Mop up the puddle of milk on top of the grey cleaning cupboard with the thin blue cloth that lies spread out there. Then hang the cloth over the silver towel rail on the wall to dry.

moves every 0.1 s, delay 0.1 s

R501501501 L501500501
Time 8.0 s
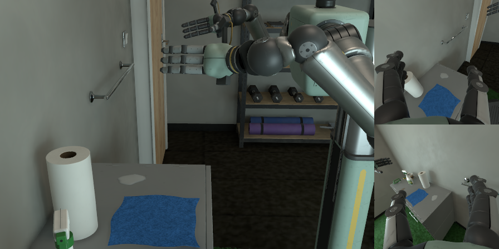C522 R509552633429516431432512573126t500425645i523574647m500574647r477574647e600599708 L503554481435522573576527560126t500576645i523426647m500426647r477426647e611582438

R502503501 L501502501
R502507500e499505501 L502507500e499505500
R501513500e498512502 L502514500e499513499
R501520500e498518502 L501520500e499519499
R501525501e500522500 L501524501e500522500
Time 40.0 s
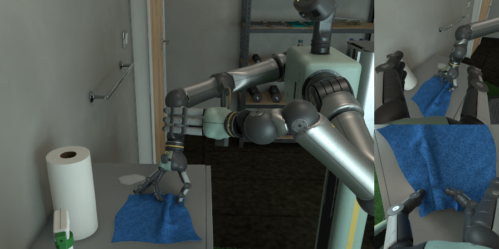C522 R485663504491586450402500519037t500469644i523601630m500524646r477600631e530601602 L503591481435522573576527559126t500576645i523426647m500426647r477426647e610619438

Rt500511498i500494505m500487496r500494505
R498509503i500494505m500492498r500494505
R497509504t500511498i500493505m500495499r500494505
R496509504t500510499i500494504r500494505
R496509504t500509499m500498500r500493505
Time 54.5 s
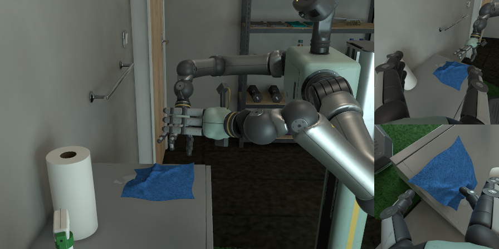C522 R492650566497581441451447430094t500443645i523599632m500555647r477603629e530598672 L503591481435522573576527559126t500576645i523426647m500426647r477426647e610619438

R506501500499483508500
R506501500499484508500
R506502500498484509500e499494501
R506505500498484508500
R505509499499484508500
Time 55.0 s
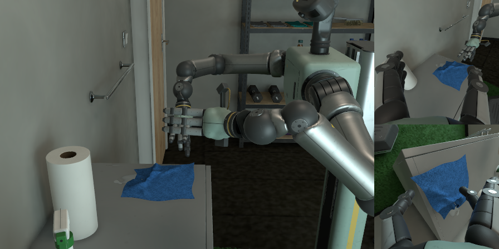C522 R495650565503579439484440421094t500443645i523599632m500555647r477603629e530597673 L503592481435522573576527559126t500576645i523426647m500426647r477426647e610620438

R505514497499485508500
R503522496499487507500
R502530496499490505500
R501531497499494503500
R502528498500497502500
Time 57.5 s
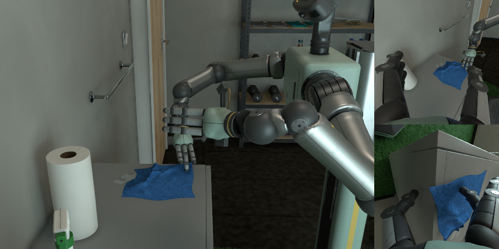C522 R495671565509579439512439422084t500453645i523602630m500554646r477603629e530605670 L503591481435522573576527559126t500576645i523426647m500426647r477426647e610620438

R500499503t500509500i500498502m500478500r500497503
R500499503t500497500i500501499m500497500r500499500
R501499502t500500499i500503497m500501500r500501499
R501500503t500502500m500500499r500502498
R500499503t500507500m500494500
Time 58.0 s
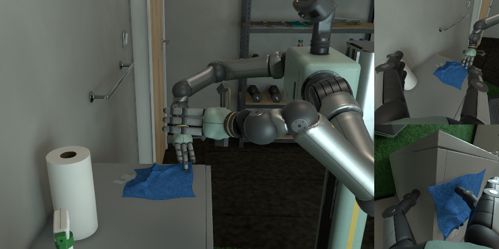C522 R495670565509579439512439422073t500455645i523600632m500546647r477602630e530605671 L503591481435522573576527559126t500576645i523426647m500426647r477426647e610620438

Rt500506500m500490500
R501499502t500505500m500489500
R501499502t500505500m500489500
R500499503t500505500m500495500
R500500503t500505500m500495500
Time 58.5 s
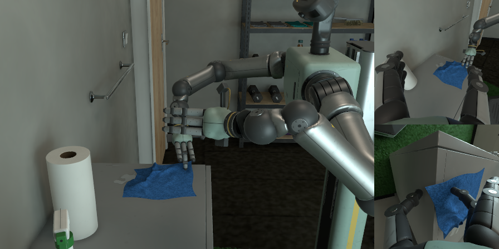C522 R495669566509579439512438422056t500463645i523599632m500536647r477603629e530604671 L503591481435522573576527559126t500576645i523426647m500426647r477426647e610620438

R500500503t500505500m500495500
Rt500505500
R501500502t500505500m500495500
Rm500494500
hold
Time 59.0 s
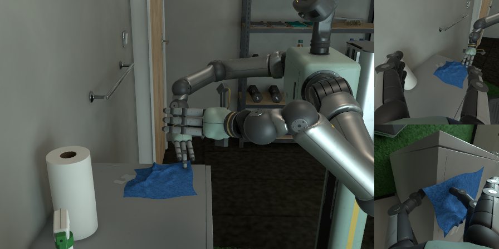C522 R494668567509579439512438422047t500469645i523599632m500533647r477603629e530604672 L503591481435522573576527559126t500576645i523426647m500426647r477426647e610620438

Rt500504499i500503497m500494498r500499501
Rt500501500m500498499r500501500
R500502502t500502500m500495500
R500502503t500503500
R500501503i500504496m500495500
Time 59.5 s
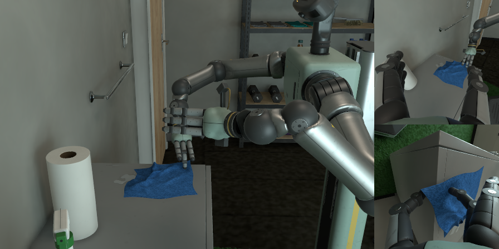C522 R494668567509579439512438422043t500472645i523598633m500532647r477603629e530604672 L503591481435522573576527559126t500576645i523426647m500426647r477426647e610620438

R500500503m500495499
R500500504t500509498i500502498m500482496r500498501
Rt500502500i500504496m500496499r500501499
R501500503m500497500
R501501504t500507498i500503497m500487497r500502499
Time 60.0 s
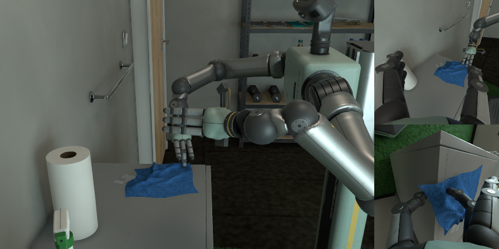C522 R494668568509579439512438422032t500478644i523598634m500528646r477599632e531603673 L503591481435522573576527559126t500576645i523426647m500426647r477426647e610620438

R500500503t500516495i500501500m500473491r500498501
R500499503t500523491i500497502m500463484r500494505
R500501503t500519492i500495503m500467485r500494505
R501503504t500513495i500493505m500476490r500494505
R501504503t500507498i500493504m500486496r500494505
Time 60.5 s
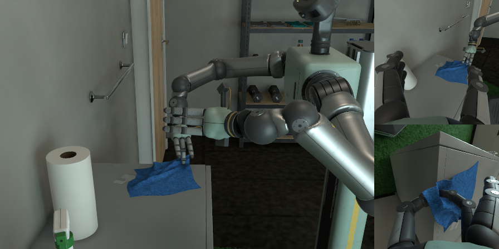C522 R493666569509578439512438423000t500492639i523593636m500510640r477596635e531603674 L503591481435522573576527559126t500576645i523426647m500426647r477426647e610620438

R501504503t500503500i500493504m500491499r500497502
R500503503t500500502i500496502m500496501r500499500
R500503503t500499502i500500501m500497501r500503498
R500502503t500501501i500502499m500494499r500506496
R501501503t500503500i500502499m500492498
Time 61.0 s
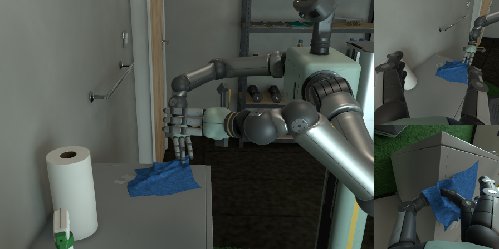C522 R493666571509579439512438422002t500492642i523588640m500512643r477590639e531602674 L503591481435522573576527559126t500576645i523426647m500426647r477426647e610620438

R501500503t500504499i500502498m500489497
R501500503t500505498i500501499m500488496
Rt500507497m500487495r500501499
Rt500508497i500499501m500486494
Rt500509496i500498501m500485493
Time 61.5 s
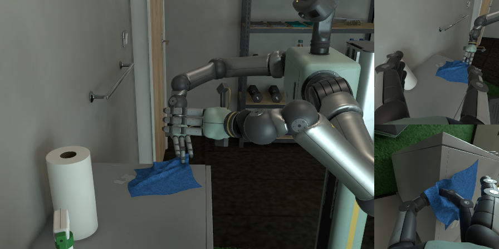C522 R493665571509579439512438422000t500493642i523589639m500510644r477593637e531602675 L503591481435522573576527559126t500576645i523426647m500426647r477426647e610620438

Rm500483493r500501499
Rt500510495i500498501m500482492
Rt500511495i500498501m500481491
R500500501t500512494m500480490r500502498
R499492501499502499500t500513494i500497502m500479490e500494501
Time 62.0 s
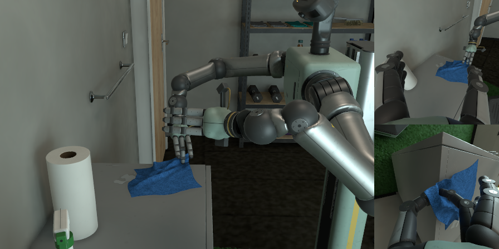C522 R493665572509579439512438422000t500493643i523587641m500510644r477590639e531602675 L503591481435522573576527559126t500576645i523426647m500426647r477426647e610620438

R496483502499505499500t500514493i500497502m500477488r500502499e501490504
R493474502498508498500t500510496i500494503m500484493r500501499
R492470499497511498500t500507497m500488495r500501499
R489468495497513497500i500495502
R485469492497515496500r500496502
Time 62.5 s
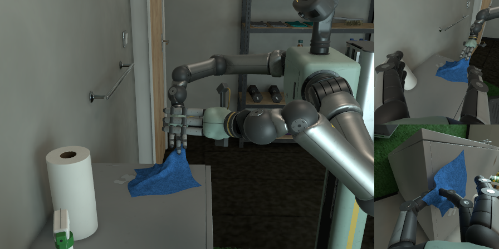C522 R489653571503577436499436423000t500493643i523580644m500510645r477589640e532598677 L503591481435522573576527559126t500576645i523426647m500426647r477426647e610620438

R482470489496516496500i500498501r500495503
R481471487496516496500r500495503
R481471486496516496500t500509496m500484493r500495502
R482471486496517496500t500511495m500481491r500497501
R482472486496517497500t500510495i500499501m500482492r500497501e493489488
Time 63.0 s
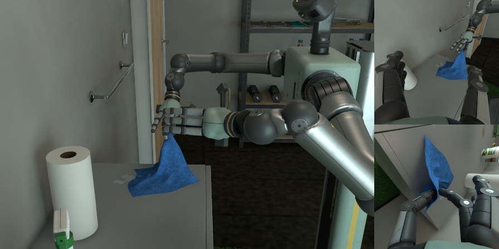C522 R479637564489573432471432432000t500493643i523578645m500510645r477582643e530595674 L503591481435522573576527560126t500576645i523426647m500426647r477426647e610620438

R481472486496517497500t500507497m500487495r500495502e492487486
R480472485495517496500t500508497m500486494r500496502
R480474484496516496500m500487495
R479475484496516496500
R479475484496517497500t500509496m500485493
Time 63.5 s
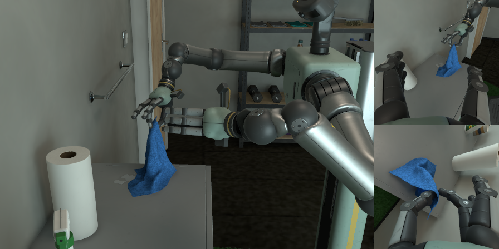C522 R468622555474569433447431450000t500493643i523577646m500510645r477578645e526589665 L503591481435522573576527560126t500576645i523426647m500426647r477426647e610620438

R478476483496517497500m500486494
R477477482496517496500t500510496m500485493
R476478481496517496500t500509496m500486494
R477479482496516497500t500511495i500500499m500483492
R480482484497515497500t500513494m500479490
